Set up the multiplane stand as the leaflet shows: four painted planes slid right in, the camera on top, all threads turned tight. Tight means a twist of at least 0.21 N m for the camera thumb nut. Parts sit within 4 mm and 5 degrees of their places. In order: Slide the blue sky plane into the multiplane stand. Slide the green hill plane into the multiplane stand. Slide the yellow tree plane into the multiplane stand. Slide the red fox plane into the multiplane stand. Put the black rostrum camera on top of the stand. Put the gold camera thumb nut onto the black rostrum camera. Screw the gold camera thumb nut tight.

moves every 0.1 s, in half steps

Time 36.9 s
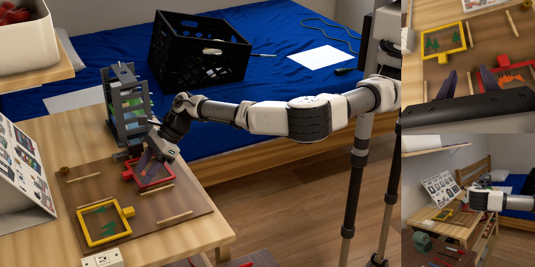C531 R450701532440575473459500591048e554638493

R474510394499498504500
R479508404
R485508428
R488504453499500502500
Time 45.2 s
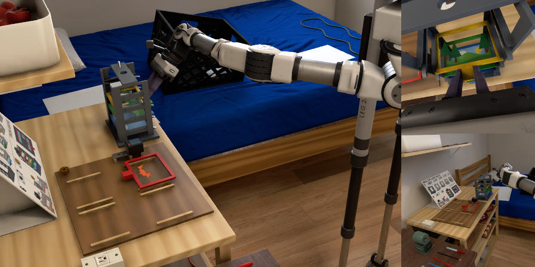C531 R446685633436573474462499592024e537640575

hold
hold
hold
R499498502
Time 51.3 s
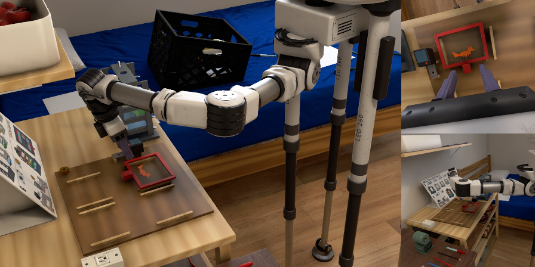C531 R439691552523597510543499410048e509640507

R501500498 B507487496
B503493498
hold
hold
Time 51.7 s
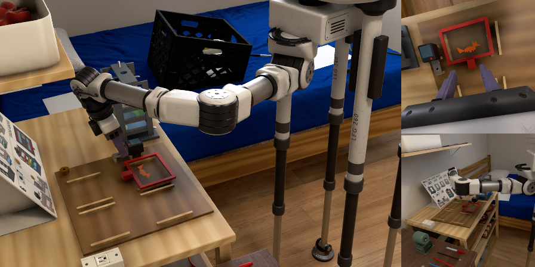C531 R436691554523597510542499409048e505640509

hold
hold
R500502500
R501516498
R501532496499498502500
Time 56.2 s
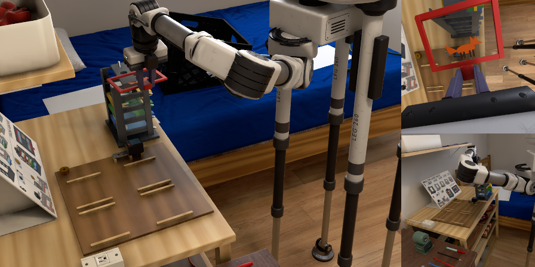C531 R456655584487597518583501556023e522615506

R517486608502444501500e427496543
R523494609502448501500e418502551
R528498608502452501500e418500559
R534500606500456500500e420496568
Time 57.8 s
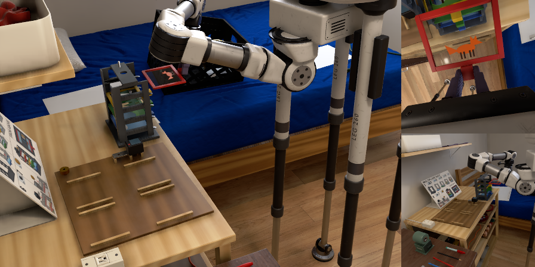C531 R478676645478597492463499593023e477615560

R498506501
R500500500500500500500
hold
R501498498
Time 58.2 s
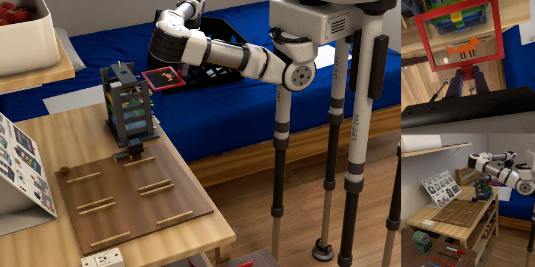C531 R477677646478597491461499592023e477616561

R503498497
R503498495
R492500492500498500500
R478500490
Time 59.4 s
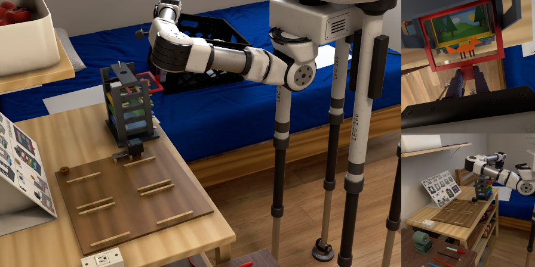C531 R458677637478597491461499592023e479619551

R448500478
R459500483
R472500489
R480500491500500500525
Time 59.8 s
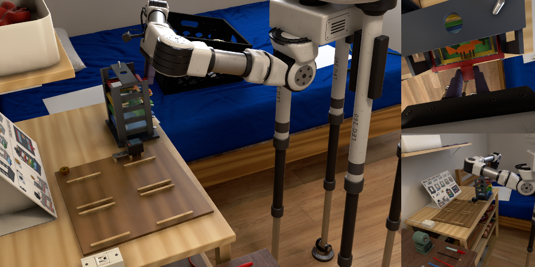C531 R449677633478597491461499592023e479620549

R489500495
hold
hold
hold
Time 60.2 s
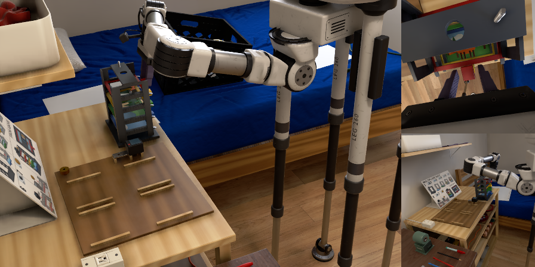C531 R447677632478597491461499592048e479621549

hold
R500500500
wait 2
R515492506
R532484511500500500520
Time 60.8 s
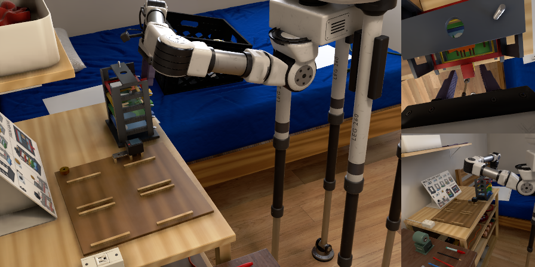C531 R449676633478597491461499592048e479620549

R547482508500504500500
R557490494500506500500
R560508460499506502500
R557526430497504503500
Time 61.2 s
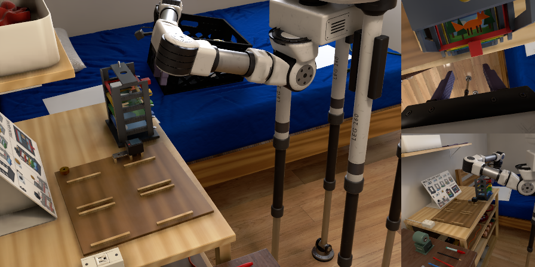C531 R461675628476597492464499593067e482618545

R548536411497502505500e541518416
R537540406498500508500
R524542401495500511500
R510542399495498513500
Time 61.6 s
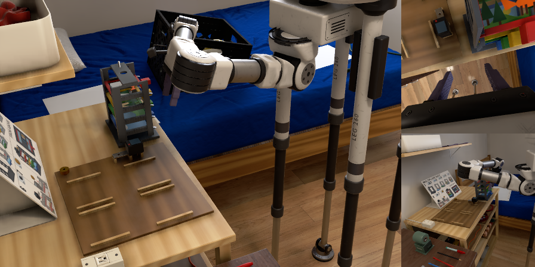C531 R468684608470595489465500594068e492621527

R484542403494496517500
R460544409491496520500
R433542425488496524500
R414538440487494526500
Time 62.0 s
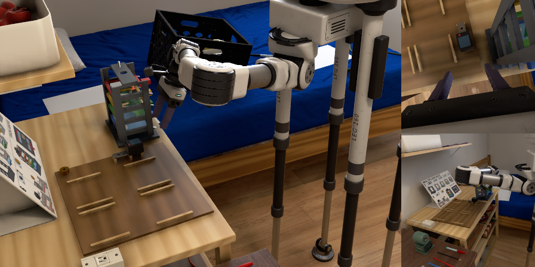C531 R458693590456588482462500592068e503624515

R406534455489494526500
R409528468489496526500
R426520481490496522500
R449512489492498514500
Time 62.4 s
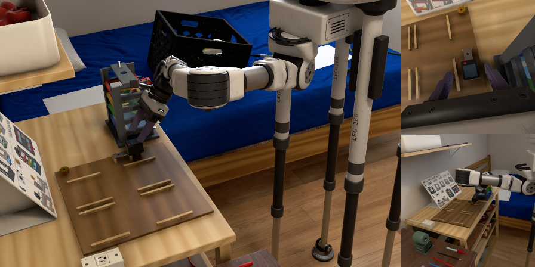C531 R441698584443578474459500591068e501627516

R474506495496498507500
R492500500499500504500
hold
R499500502
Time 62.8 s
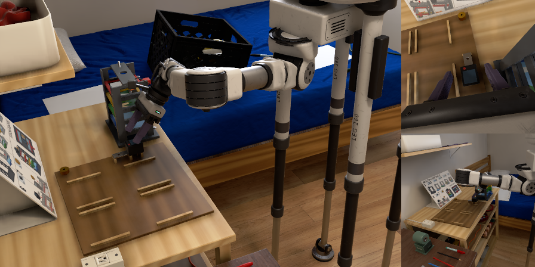C531 R439699584441577474459500591068e499628517

R500502500
R502514501
R506526502
R503534503
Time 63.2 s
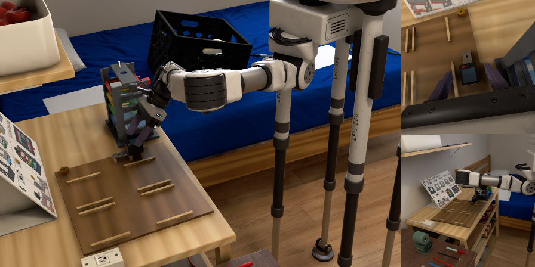C531 R440702584441577474459500591068e499629517

R498534499
R494532498
R497524497
R499514498
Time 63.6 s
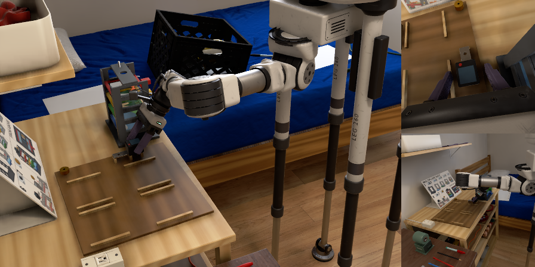C531 R439708584441577474459500591068e497633517

hold
hold
R500500500500500500460
R500500500500500500460
R500500500500500500460
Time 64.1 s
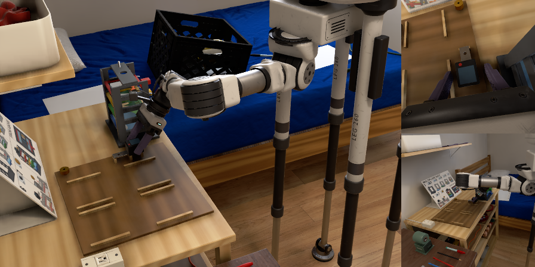C531 R439709584441577474459500591060e497634517

hold
R500500500500500500460
R500500500500500500460
hold
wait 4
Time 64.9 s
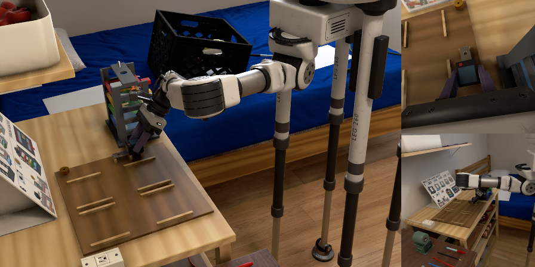C531 R439709584441577474459500591039e497634517

R500480500
R500460500
R499442498500508500500
R495430495500516500500e541448478
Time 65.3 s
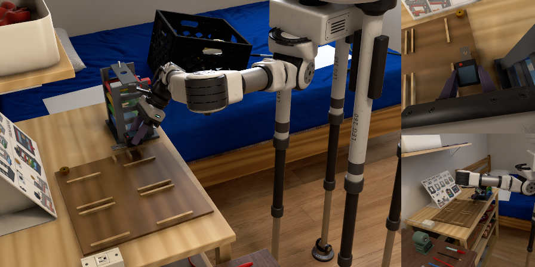C531 R438700583441577476462500593039e499630516

R489412495500528500500
R482396497500538500500
R476388504502546501500e569488458
R475386510501548502500e557504463
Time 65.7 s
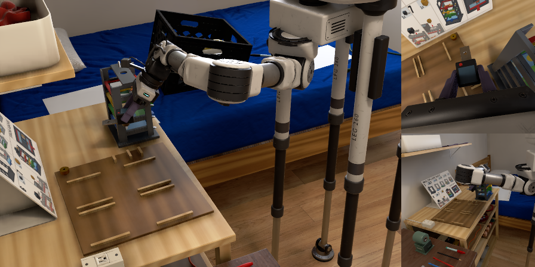C531 R435678584436577494490500599039e513621509

R474390520499552502500e541498478
R475392533500556500500
R480402553500560500500
R484414570500562500500
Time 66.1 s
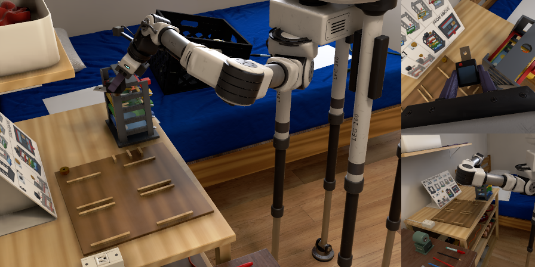C531 R430656593439577519530500595039e518620506

R491434591500564500500
R496454602502566501500
R501478608502566501500
R503496606500564500500
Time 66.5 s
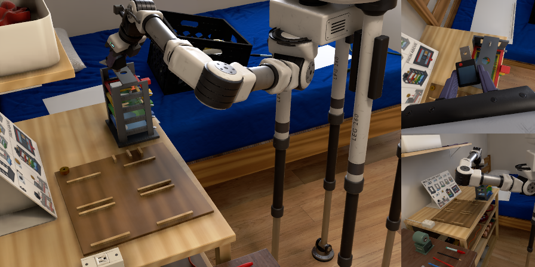C531 R430648614455577545570500571039e507624512

R507512591500562500500
R509522568502556501500
R508524541502544501500
R505518520501528502500
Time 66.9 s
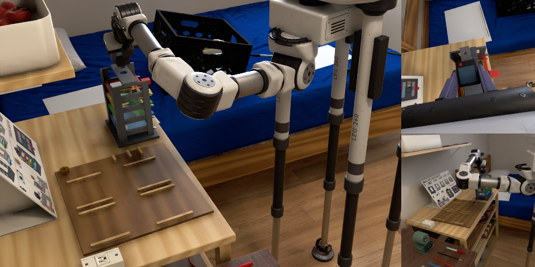C531 R431652627473576559591500542039e495634519

R503510505500514500500
hold
R500500500
hold
hold
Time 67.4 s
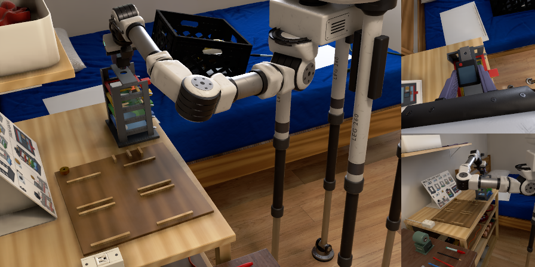C531 R432653627476576560592500538039e494636520

R500502500501500502500
R498508501
R498512499
R500512500
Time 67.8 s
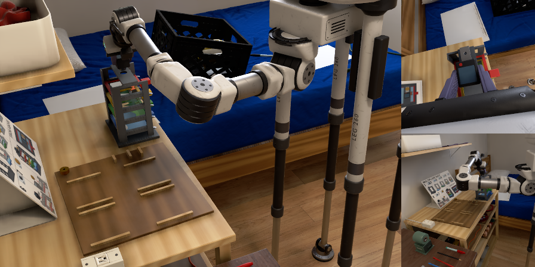C531 R431654627475576560592500538039e494637519

R500510500
R500510500500498500500
R500510500
R500510500
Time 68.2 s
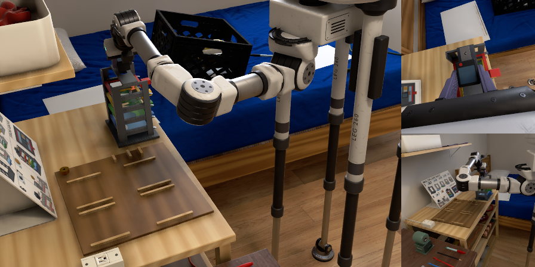C531 R431656627474576560592500539039e494638519

R500512500
R500512500
R500512500
R500510500
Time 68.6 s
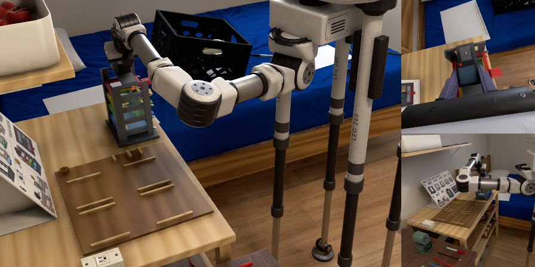C531 R431659627474576560592500539039e495639519

R500512500
R500510500
R500500500
hold
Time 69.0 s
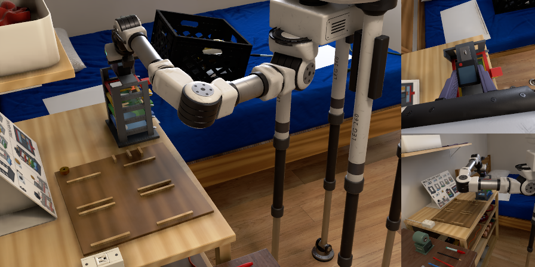C531 R431660627474576560592501539039e495639518

hold
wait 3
R502500501500500500517
hold
hold
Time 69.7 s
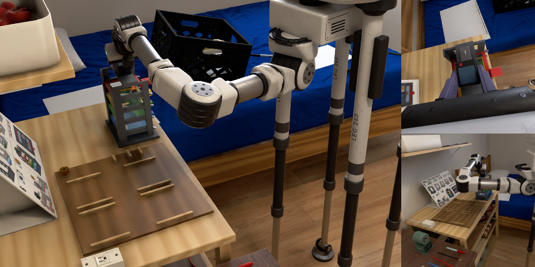C531 R431660627474576560592501539044e495639518

hold
hold
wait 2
R500488500
R500470500500500500483
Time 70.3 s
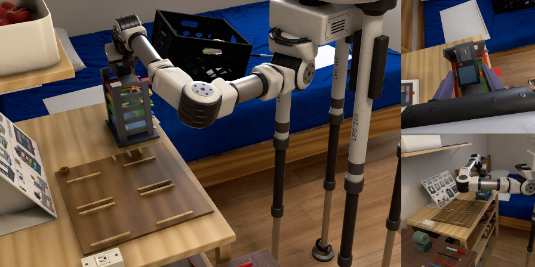C531 R431659627474576560592500539056e495639518

R497454497498496499500
R490448489496490499500
R471456470493474496500
R448476445487456493500
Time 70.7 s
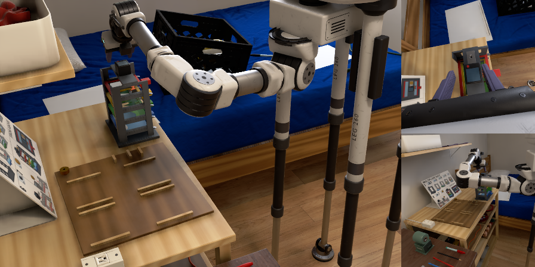C531 R429650624470578555588500547056e495631520

R434502427484448490500
R432528418485446488500
R435548415485448486500
R439560416486450484500
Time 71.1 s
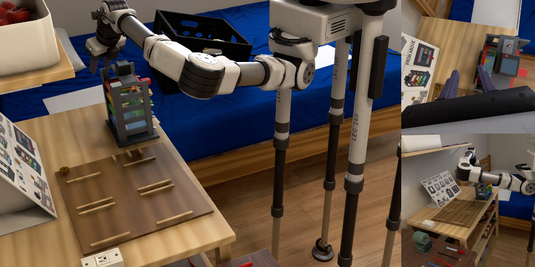C531 R415654608461586533565500576039e497622521

R448568420486452482500
R454574424489452480500
R460578425489450479500
R463580428491450477500
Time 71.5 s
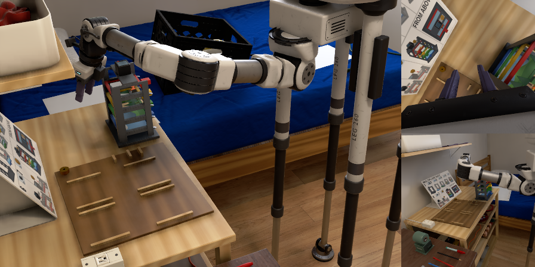C531 R404669591466593513534500594039e493621525

R466582431494450476500
R466584431496448474500
R468584434498446475500
R467582436498446475500
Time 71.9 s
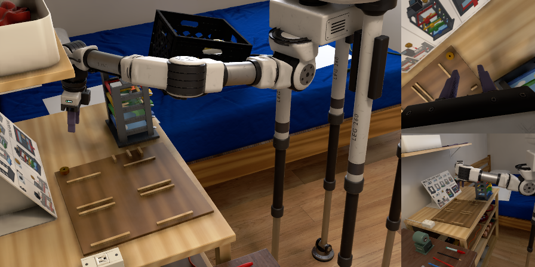C531 R397686577481598500496499600039e486628532

R468580440502448476500
R469574446504452478500
R474560458504462485500
R482542473503472490500
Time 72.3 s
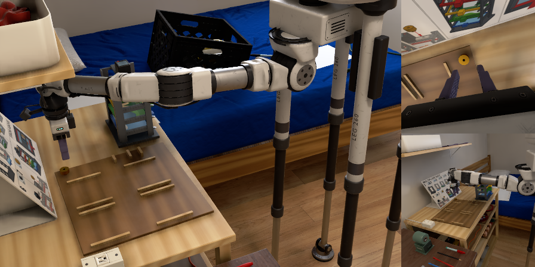C531 R390701565497600499462500593039e479638541

R491522487502484494500
R495508495
R498500499
hold
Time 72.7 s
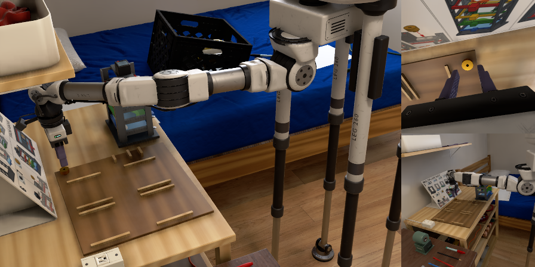C531 R389704564500600500456500590039e477641544

hold
R500508500
R498520499
R499530498
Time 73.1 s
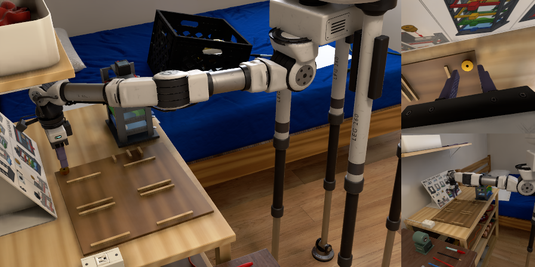C531 R389706563500600500456500590039e477642544

R499534498
R498530499
R498526499
R500516500
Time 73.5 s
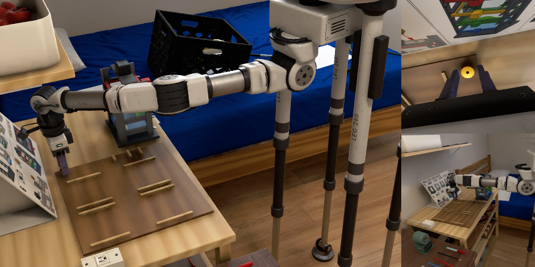C531 R388712563500600500456500590039e476645544

R500508500
hold
R500500500500500500476
hold
hold
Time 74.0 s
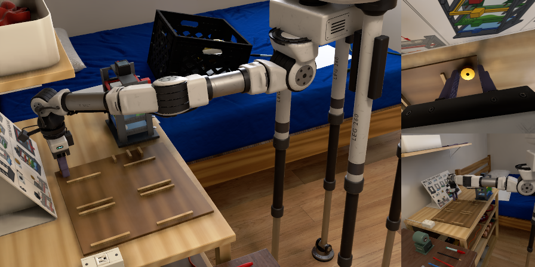C531 R388713563500600500456500590039e476646544

hold
hold
hold
hold
hold
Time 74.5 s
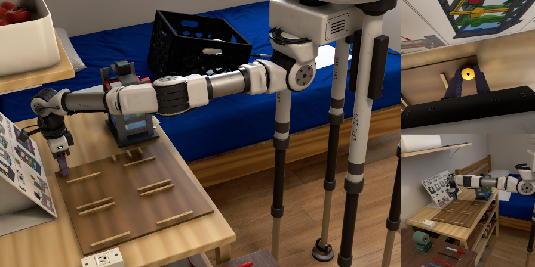C531 R388713563500600500456500590025e476646544

R500480500
R499460502
R506442510500494500500
R513436522500486500500
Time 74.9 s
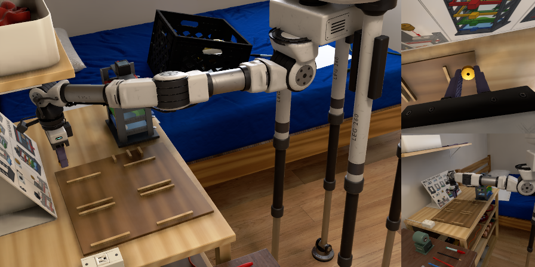C531 R389704565500600500453500589025e477642544

R524428543500476500500
R535426563500470500500
R542426577500468500500
R541428581500468500500
